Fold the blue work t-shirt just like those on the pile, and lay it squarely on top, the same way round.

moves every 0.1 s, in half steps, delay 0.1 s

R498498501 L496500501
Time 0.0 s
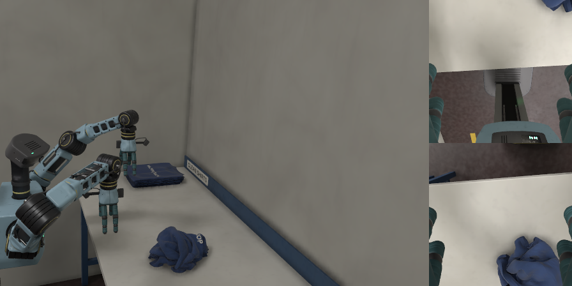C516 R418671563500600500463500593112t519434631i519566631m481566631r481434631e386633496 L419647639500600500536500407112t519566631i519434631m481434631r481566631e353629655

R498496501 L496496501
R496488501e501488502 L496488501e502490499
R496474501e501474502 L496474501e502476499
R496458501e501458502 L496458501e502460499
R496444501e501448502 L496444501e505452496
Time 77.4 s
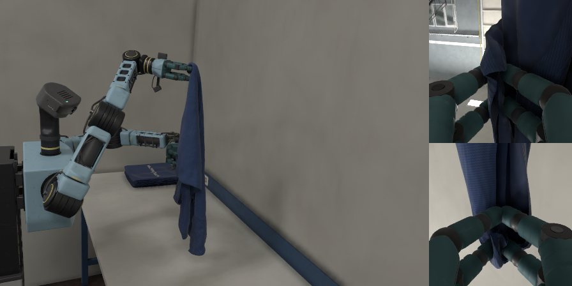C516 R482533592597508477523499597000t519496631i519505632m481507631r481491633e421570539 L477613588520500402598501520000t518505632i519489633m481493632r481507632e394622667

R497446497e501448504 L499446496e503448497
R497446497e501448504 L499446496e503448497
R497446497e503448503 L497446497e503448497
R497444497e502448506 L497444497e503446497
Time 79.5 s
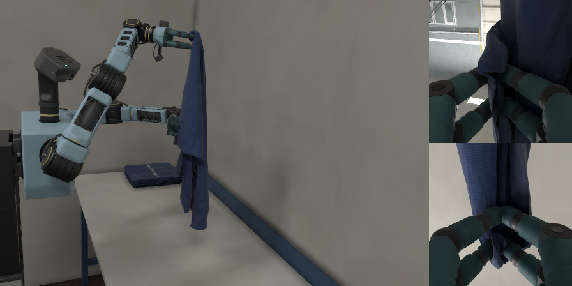C516 R481507592597508477523500597000t519496631i519505632m481507631r481491633e422541538 L477586588520500402598501520000t517505632i519489633m481493632r481507632e394593667

B500500474
B500500458
B500501445
B500501435
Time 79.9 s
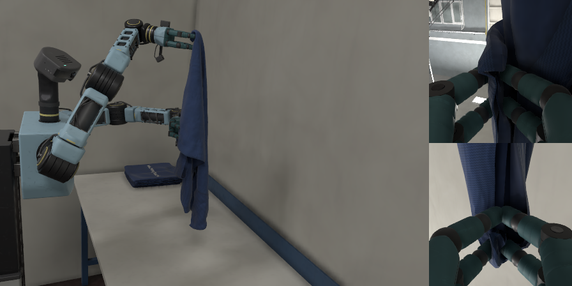C516 R483507584595508470530500595000t519496631i519505632m481507631r481491633e420541534 L479586580514500401599500514000t517505632i519489633m481493632r481507632e402593664

B500500429
B499500428
B499501432
B500501440
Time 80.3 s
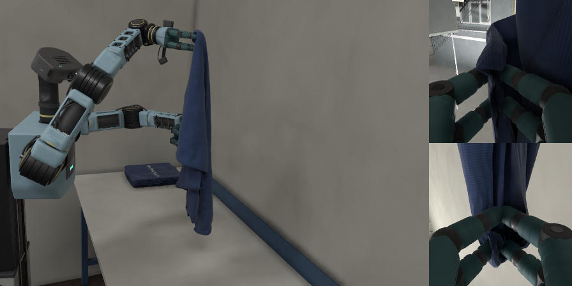C516 R486507557587508452548500588000t519496631i519505632m481507631r481491633e414541521 L481586554494500400600501494000t517505632i519489633m481493632r481507632e421593653

B500500451
B500500465
B500500481
hold
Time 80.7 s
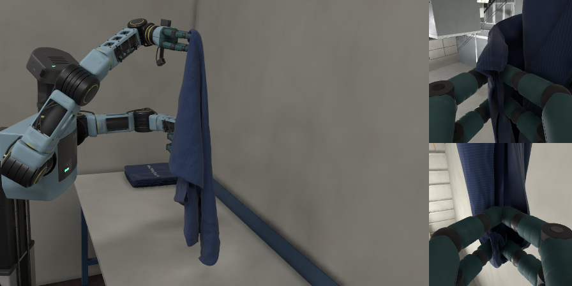C516 R484507537579508440561499579000t519496631i519505632m481507631r481490633e408541513 L478586535479500402598501479000t517505632i519489633m481493632r481506632e435593642

hold
hold
hold
hold
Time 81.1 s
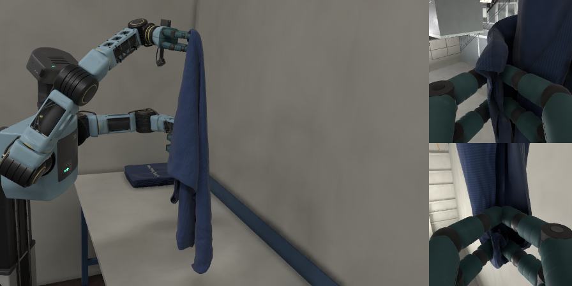C516 R484507537579508439562500579000t519496631i519505632m481507631r481490633e407541513 L478586535478500403597501478000t518505632i519489633m481493632r481506632e436593641

hold
hold
hold
hold
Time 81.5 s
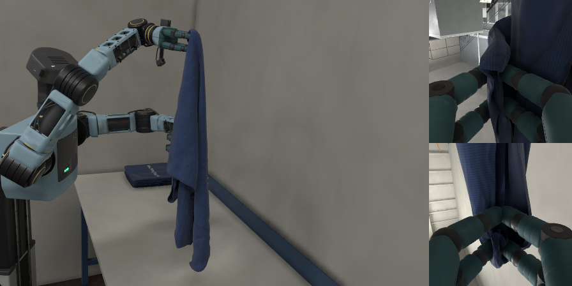C516 R484507536579508439562500579000t519496631i519505632m481507631r481490633e407541513 L478586534478500403597501478000t518505632i519489633m481493632r481506632e436593641

R490512497495494504500 L509496505505498490500
R485528495493488509500 L523492510512494480500
R482540492491484514500 L534490515515492473500
R481544490490482517500 L538488515518490469500
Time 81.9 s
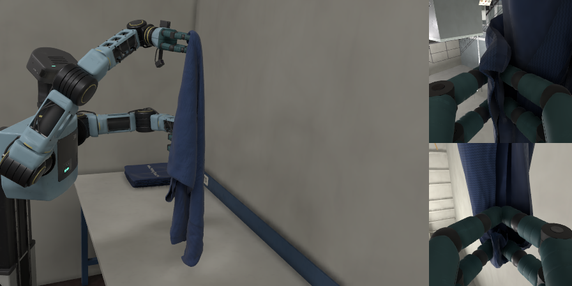C516 R483509537580508441560502580000t519496631i519505632m481507631r481490633e407540510 L480586536479503402598497479000t518505632i519489633m481493632r481506632e435592641

R481544490488482518500 L539488517517490467500
R480544493488482518500 L540486519517490467500
R481544495488482518500 L540488519517490467500
R481546495490482517500 L540488519518490469500
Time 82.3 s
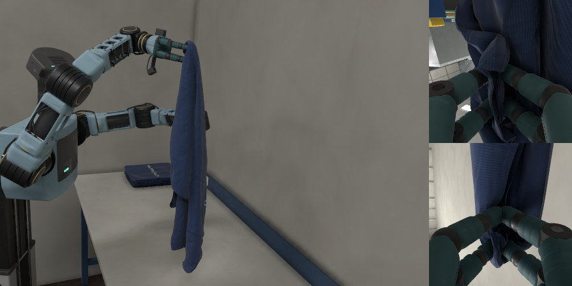C516 R481516536585512448550513585000t519496631i519505632m481507631r481491633e407540499 L487585538485515402597482483000t518505632i519489633m481493632r481506632e435587640

R482544492490480517500 L539488517517490467500
R482544492490480517500 L539488517517490467500
R482544492488482518500 L539488517519490467500
R481544495488482518500 L539488517520488469500
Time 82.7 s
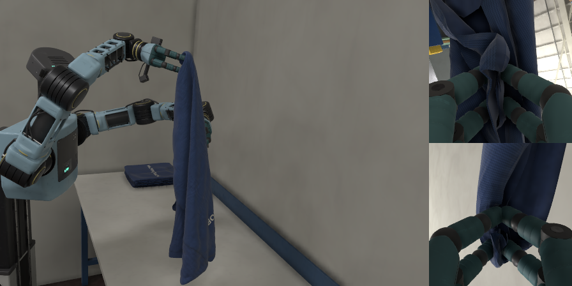C516 R478524535589517457539522589000t519496631i519505632m481507631r481491633e407541490 L494583541494526404593467485000t518505632i519489633m481493632r481506631e435582637

R481544495488482518500 L538488519518488469500
R481544495488482518500 L538490519517490467500
R483544494488482518500 L538490519517490467500
R483544494488480518500 L539488517517490467500
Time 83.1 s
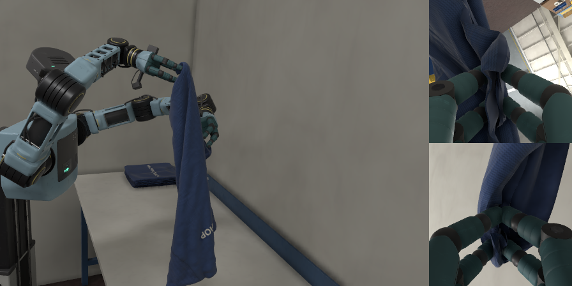C516 R476531534591522464528532591000t519496631i519505632m481507631r481491633e408542483 L501582544505536407587453486000t518505632i519489633m481493632r481506631e434578635

R483544494490480517500 L539488517517490467500
R483544494490480517500 L539488517517490467500
R481544495490482517500 L537490518517490467500
R481544495488482518500e498514468 L538488519517488467500
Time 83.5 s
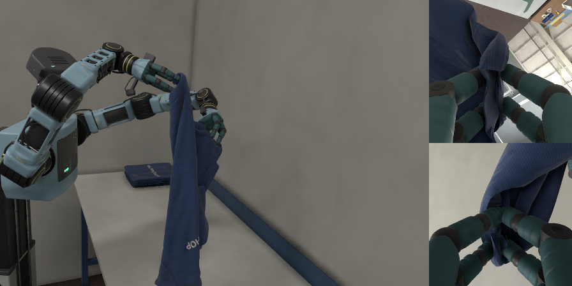C516 R474539534592529473514540591000t519496631i519505632m481507631r481491633e408545477 L508581547516543411578439485000t518505632i519489633m481492632r481506631e434576633

R483544496488482518500 L538490519517488467500t500473482
R483544496488482518500 L538490519517488467500
R483544494488482518500 L537490518517490467500
R483544494488480518500 L539490517517490467500
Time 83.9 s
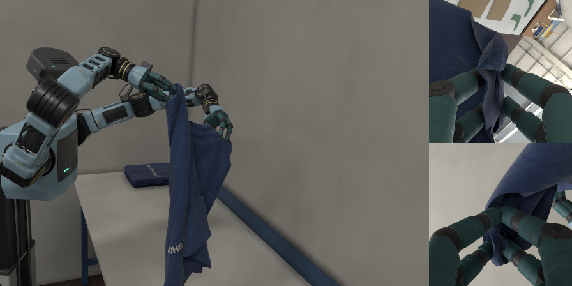C516 R471546533591536480501547588000t519496631i519505632m481507631r481491633e408547472 L515579550530547417567428483000t518505631i519489633m481493632r481506631e433573632

R483544494488480518500 L539490517517490467500
R483544496488480518500 L540490519519490467500
R481544497488482518500 L537490518519490467500
R481544497488482518500 L538490519517490467500r500464472
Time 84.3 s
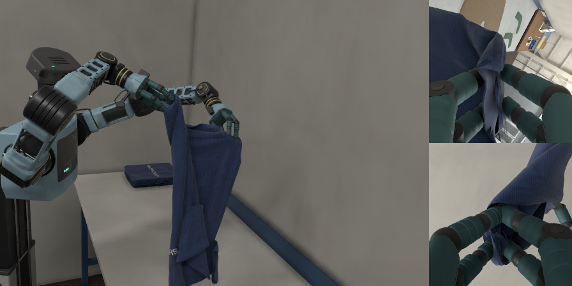C516 R469554532589543487487552584000t519496631i519505632m481507631r481491633e408550467 L522578553542549423555419479000t518505631i519489633m481492632r481506631e433572630

R481544497488482518500 L538490519517490467500
R483544496488480518500 L538490519517490467500
R483544496488480518500 L538490519517490467500
R483544496490480517500 L539490517517488467500
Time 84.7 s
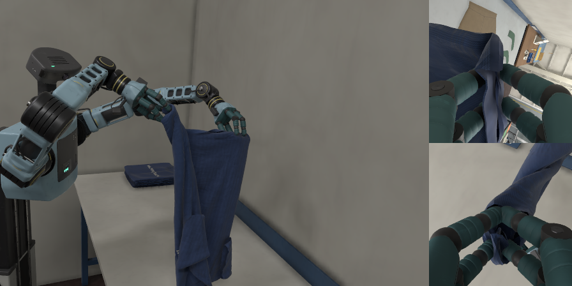C516 R467561532586551493473556579000t519496631i519505632m481507631r481491633e409554463 L529577556554547431541413473000t518505631i519489633m481492632r481506631e433571628

R483544496490482517500e498518479 L537490518517488467500
R483544496488482518500 L537490518517490467500
R483544496488482518500 L538490519517490467500
R482542498487482516500 L535492518516490470500
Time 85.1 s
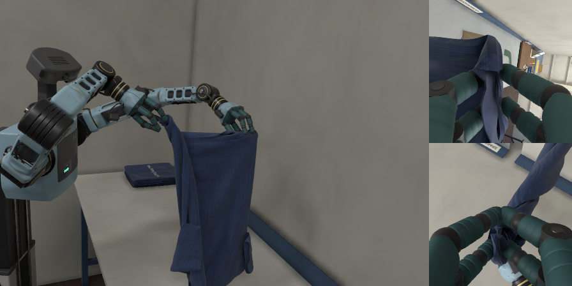C516 R465569531581558498460558571000t519496631i519505632m481507631r481491633e408557459 L536576559566543438527410466000t518505631i519489633m481492632r481505631e433570626

R487530499492486512500 L525494514513492478500
L512496508
hold
hold
